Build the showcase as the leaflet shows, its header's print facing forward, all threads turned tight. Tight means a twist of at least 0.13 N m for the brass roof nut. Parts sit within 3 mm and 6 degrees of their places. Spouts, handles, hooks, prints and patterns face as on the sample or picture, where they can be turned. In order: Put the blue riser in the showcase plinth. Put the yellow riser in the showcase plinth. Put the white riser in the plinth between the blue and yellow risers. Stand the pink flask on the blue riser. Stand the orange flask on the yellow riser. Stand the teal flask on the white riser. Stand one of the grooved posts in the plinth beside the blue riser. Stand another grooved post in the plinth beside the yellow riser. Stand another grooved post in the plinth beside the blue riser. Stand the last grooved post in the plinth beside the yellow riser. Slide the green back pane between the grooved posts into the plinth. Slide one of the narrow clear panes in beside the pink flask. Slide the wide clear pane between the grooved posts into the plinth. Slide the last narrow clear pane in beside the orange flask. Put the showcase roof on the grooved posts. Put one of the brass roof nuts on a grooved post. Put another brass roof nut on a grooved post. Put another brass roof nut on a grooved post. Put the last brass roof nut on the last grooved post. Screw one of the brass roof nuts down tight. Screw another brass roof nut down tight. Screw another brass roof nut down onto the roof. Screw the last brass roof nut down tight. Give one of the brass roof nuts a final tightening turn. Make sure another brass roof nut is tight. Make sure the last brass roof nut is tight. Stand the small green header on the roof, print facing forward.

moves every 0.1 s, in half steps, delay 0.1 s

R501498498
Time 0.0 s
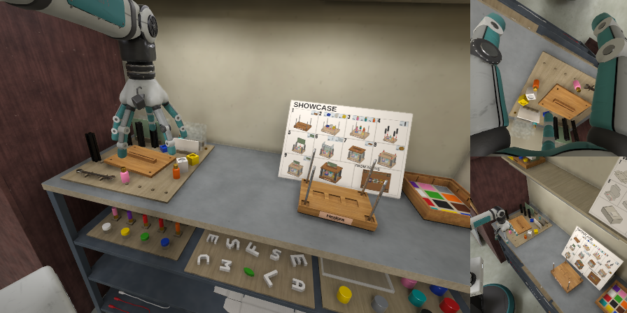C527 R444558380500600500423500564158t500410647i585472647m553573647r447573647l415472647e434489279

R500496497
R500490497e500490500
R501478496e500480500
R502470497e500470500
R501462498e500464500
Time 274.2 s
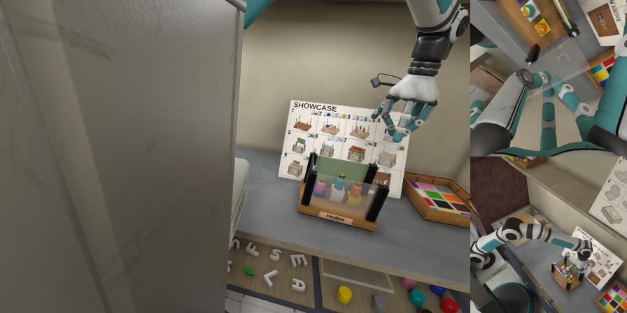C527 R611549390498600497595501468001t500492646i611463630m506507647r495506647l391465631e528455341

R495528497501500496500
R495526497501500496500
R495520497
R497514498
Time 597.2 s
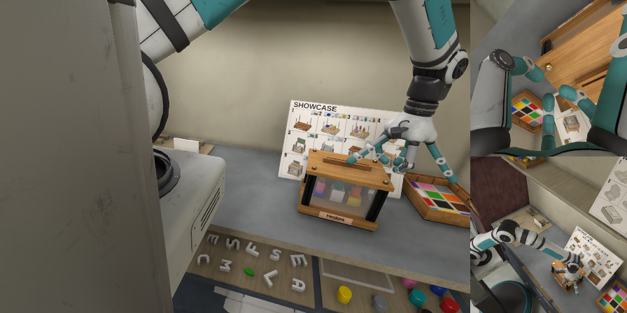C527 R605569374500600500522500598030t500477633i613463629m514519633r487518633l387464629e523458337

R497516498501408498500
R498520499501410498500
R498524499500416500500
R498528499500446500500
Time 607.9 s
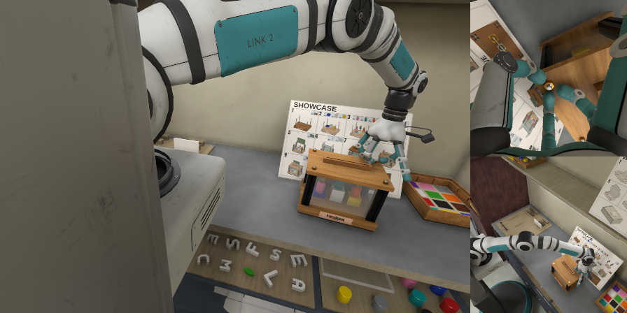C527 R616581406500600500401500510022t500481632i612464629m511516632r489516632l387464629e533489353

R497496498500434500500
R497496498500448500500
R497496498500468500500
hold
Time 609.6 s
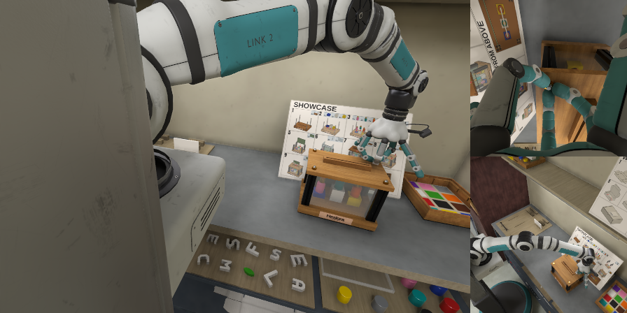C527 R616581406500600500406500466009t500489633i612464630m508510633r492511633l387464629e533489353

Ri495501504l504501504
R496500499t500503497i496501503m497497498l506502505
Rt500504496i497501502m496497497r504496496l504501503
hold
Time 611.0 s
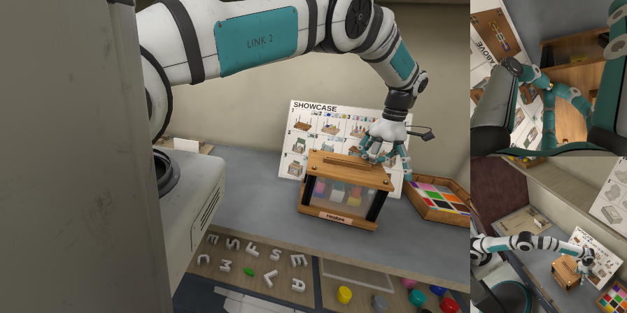C527 R616581406500600500400500493008t500489632i600468639m508509632r493511632l400468639e533489353

R498500499500542500500i497501502m491493493r506491493l503501502
R498500499500520500500t500510492r506490492
R498500499500506500500i498501501m490493492l502501501
Rt500511491i498501501r506490491l502501501
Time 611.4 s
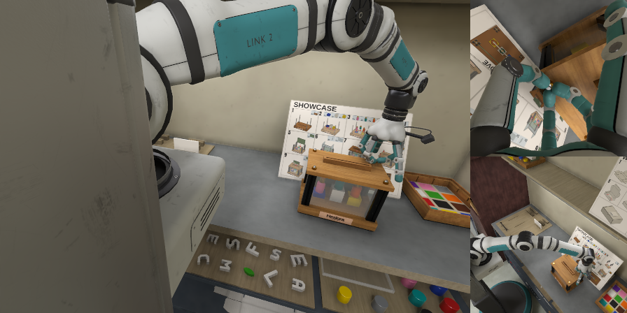C527 R616581406500600500402500522008t500489632i597469641m509509632r494511633l403468641e533489353

Ri497501501m489492491r507489491l502501501
Rt500506496i499500500m494496496r504494496l501500500
Rt500499500i502499499m500499500r500499500l499499499
Rm500501500r500501500
Rt500499500m501501500r499501500
Rt500499500m501502500r499501500l499500500
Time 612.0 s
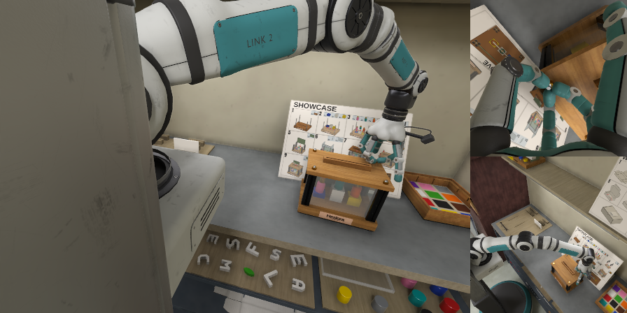C527 R616581406500600500403500523009t500488632i596469641m509509633r493511633l404469641e533489353

Rt500498500r499501500
R497498498t500494500m503505500r496505500l499500500
Ri508497495m503506500r495505500l492498495
Rt500496501i511496492m502505500l489496492
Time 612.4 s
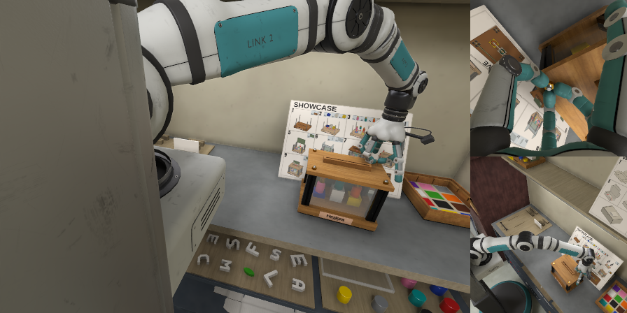C527 R616581406500600500403500523014t500485632i597469641m510511632r492513632l403468641e533489353

Rt500498501i512496491m500502500r498501500l488496491
Ri508497493l491497493
Ri506498495l494498495
hold
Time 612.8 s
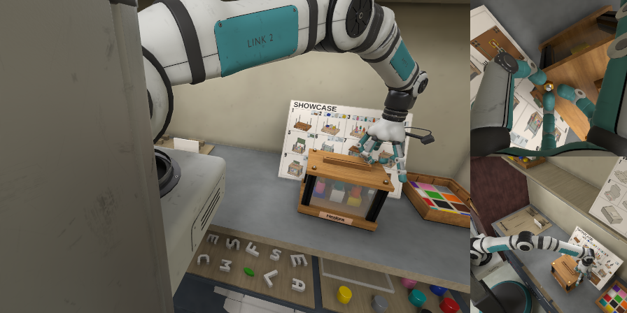C527 R616581406500600500403500523023t500481632i609464632m512516632r488516632l390464632e533489353

hold
R497496498500484500500l499500499
R497496498500466500500
R498496499500446500500
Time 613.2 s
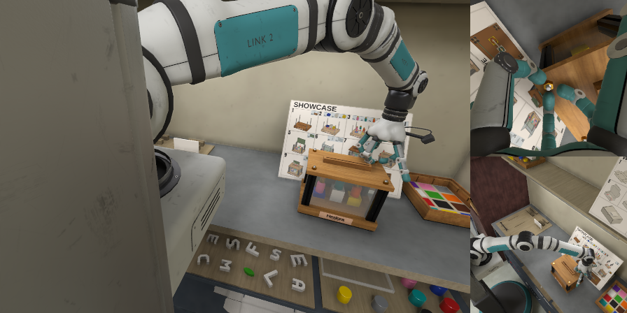C527 R616581406500600500401500514023t500481632i613463629m512515632r488516632l389464631e533489353

R498496499500434500500l498499498
R497496498500440500500
R496496499501458498500
R496496499501478498500l499500499
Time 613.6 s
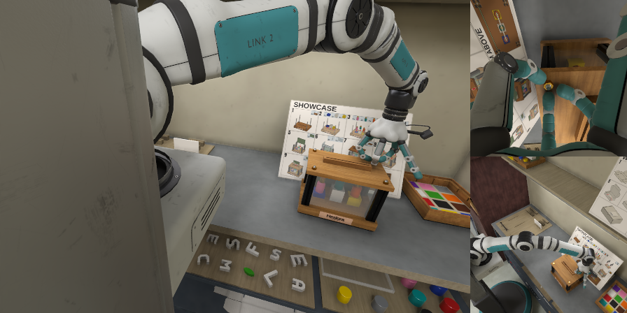C527 R616581406500600500404500472023t500481632i613463629m512515632r488516632l388463630e533489353

hold
hold
Rt500502500m499499500r501499500
R498498499500500500500t500505500m497497500r503496500
hold
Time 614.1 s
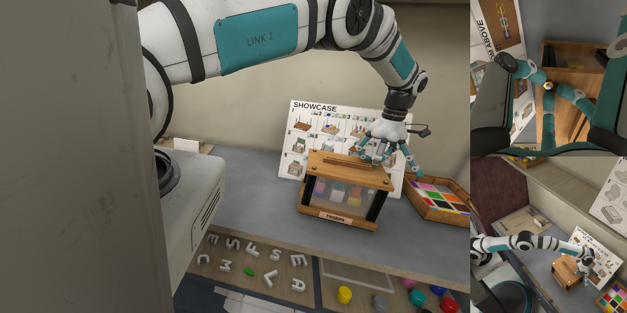C527 R616581406500600500406500466022t500481633i613463629m512515632r488516632l389464631e533488353

Rt500505500m497497500r503496500
R497498498t500505500m497496500r503496500
Rt500505500r503496500
Rt500499500m497496500r503496500
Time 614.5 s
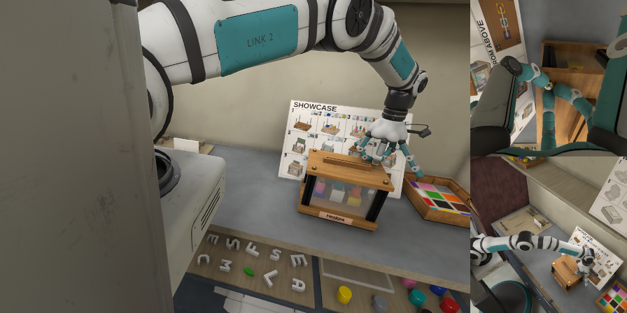C527 R616581406500600500406500466011t500487633i613463629m508512632r492511633l389464631e533489353

Rt500503497m499498498r501498498
R497500498t500504496i498501501m498498497r502498497l500500499
Rt500506497i498501502l501500501
R497500498i498501502m498498499
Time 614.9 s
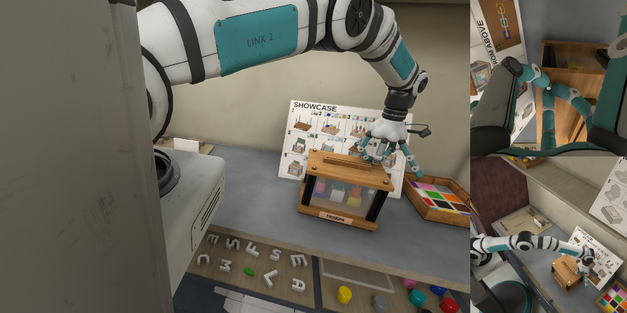C527 R616581406500600500406500466008t500488632i611464631m507510632r493510632l390464632e533489353

R497500498i496501503
Ri497501503r502497498
Ri498501502l501500500
Ri498501501m498497498
Ri500500499
R497502498500504500500i501500499l502501502
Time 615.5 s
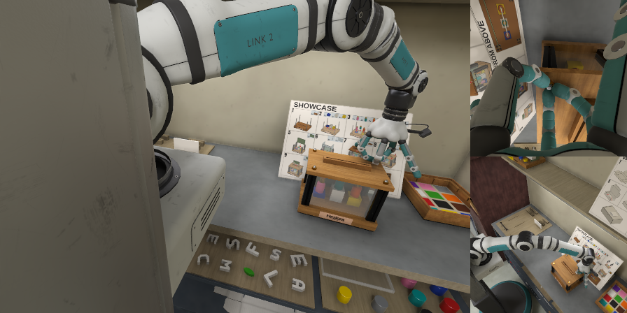C527 R616581406500600500406500466008t500489633i608465634m507510633r493510632l392465633e533489353

R497502498500520500500i500500501
R497502498500536500500
R497502498500548500500
R497502498500552500500i499500500r501496498
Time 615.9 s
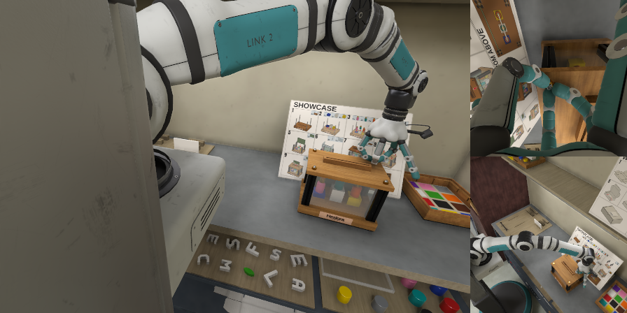C527 R616581406500600500403500475008t500489633i608465634m508510632r493511632l393465634e533489353

R497502498500554500500i501499499
R497502498500550500500i500500499m496498497r501495497l501500501
R497502498500532500500t500505497i498501501m496497497r501494497
hold
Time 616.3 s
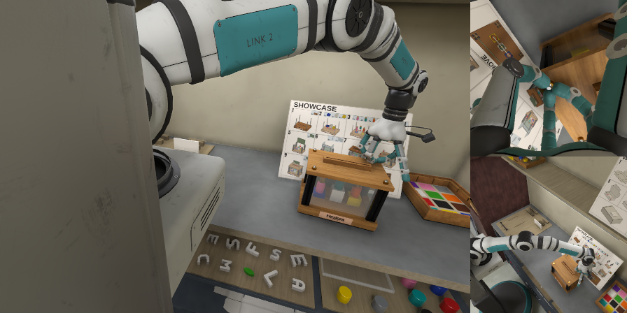C527 R616581406500600500402500517008t500489632i607465634m509510633r493511633l394465635e533489353

Rt500506496i498501502m495497496r502493496l499500499
hold
Rt500505497i498500501r502494497l499500499
Rt500502499i499500500m498499499r501498499
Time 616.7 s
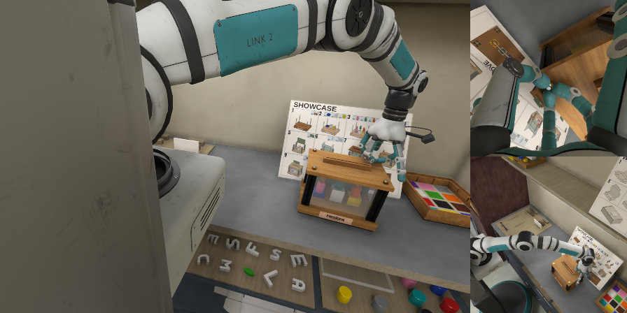C527 R616581406500600500403500522008t500489632i604466636m509510633r493511633l394465635e533489353

Rt500499500i501500499m501500500r500501500l501500501
Rm501501500r499501500
Rt500498500r499501500
Rm501502500r499501500
Rt500496500m502503500r498503500
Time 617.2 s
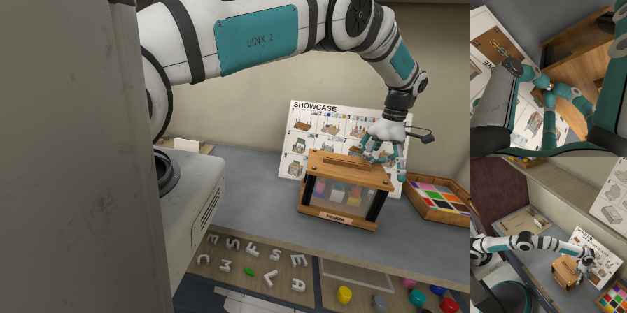C527 R616581406500600500403500522010t500488632i604466636m510510632r493512633l394465635e533489353

Rt500492500i503499498m503506500r495505500l498499498
Rt500492500i505498496r495506500l495499496
Rt500496501i506498495m501504501r495504501
Ri505498496r499501501
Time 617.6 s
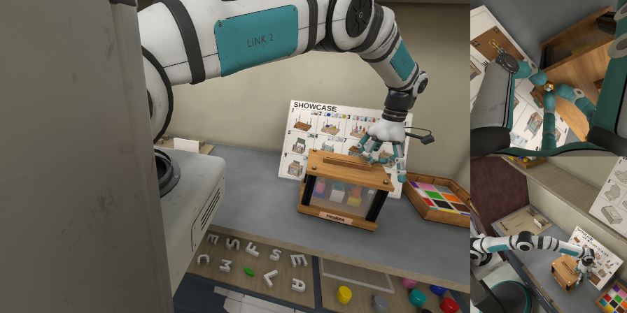C527 R616581406500600500403500522022t500481632i607466634m512515632r489516632l394465635e533489353

Ri504498496m499500500r500499500l496498496
Rt500502499i502499498l497499497
Rt500504498i497501503m498497498r502497498l500500499
Rt500501500i501500499m500499500r501499500l497499497
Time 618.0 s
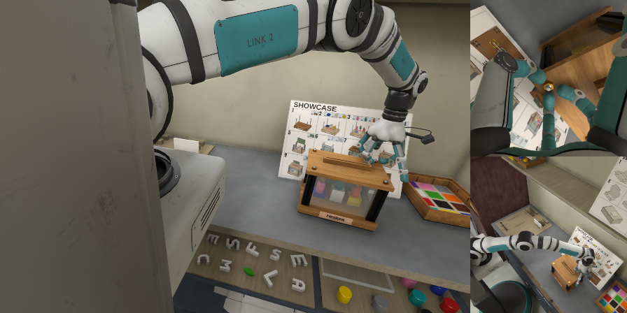C527 R616581406500600500403500522023t500481632i612463630m511516632r488517632l389464631e533489353

R496494499t500497501m502502501r499501501
R496482499t500494501m503504501r498503501l496499496
R496470499500506500500l497499497
R485462504500534500500
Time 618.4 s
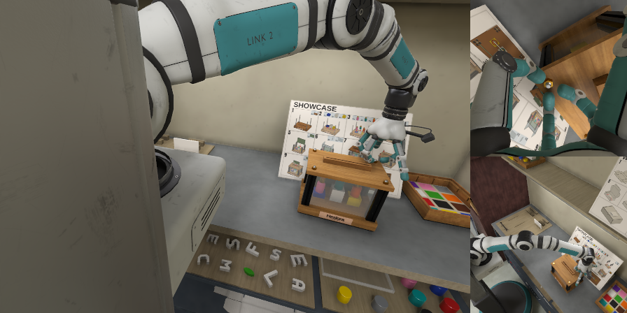C527 R616579406500600500403500523027t500478633i612464629m513517633r488517633l389464631e533488353

R471462509500564500500r499501500l497499497
R463468513500580500500
R459478512500586500500
R459484512500588500500
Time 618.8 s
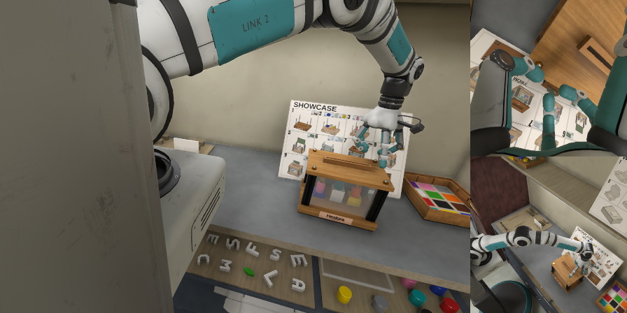C527 R611573408500600500419500559030t500477633i613463629m514518633r487519633l389464631e530480353

R461486514500588500500
R461488514500588500500
R460488511500588500500
R460488508500588500500
